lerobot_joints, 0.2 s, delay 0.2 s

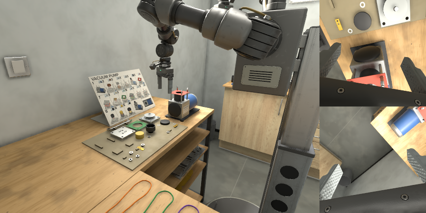R joints 170 37 -125 119 -83 60 -173, 338 -301 532, 0 0 -100, 53 85 1, 110. L joints 111 6 -118 98 -62 17 63, 512 64 200, 0 -1 -100, 88 -47 1, 102. Torso joints 820. Base. Camera -8 886 444, 53 -78 -34, -83 -56 0
{"right_j1.pos": 169.7, "right_j2.pos": 37.2, "right_j3.pos": -125.4, "right_j4.pos": 119.3, "right_j5.pos": -83.4, "right_j6.pos": 60.4, "right_j7.pos": -172.6, "right_grip.pos": 100, "left_j1.pos": 110.8, "left_j2.pos": 6.2, "left_j3.pos": -117.5, "left_j4.pos": 97.9, "left_j5.pos": -61.7, "left_j6.pos": 17.1, "left_j7.pos": 63.2, "left_grip.pos": 93, "t1.pos": 819.5, "forward.pos": 0.0, "left.pos": 0.0, "turn_left.pos": 0.0}

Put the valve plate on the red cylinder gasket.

{"right_j1.pos": 169.7, "right_j2.pos": 37.1, "right_j3.pos": -125.4, "right_j4.pos": 119.2, "right_j5.pos": -83.4, "right_j6.pos": 60.4, "right_j7.pos": -172.6, "right_grip.pos": 100, "left_j1.pos": 108.1, "left_j2.pos": 16.6, "left_j3.pos": -127.4, "left_j4.pos": 96.5, "left_j5.pos": -56.1, "left_j6.pos": 13.7, "left_j7.pos": 24.6, "left_grip.pos": 93, "t1.pos": 819.3, "forward.pos": 0.0, "left.pos": 0.0, "turn_left.pos": 0.0}
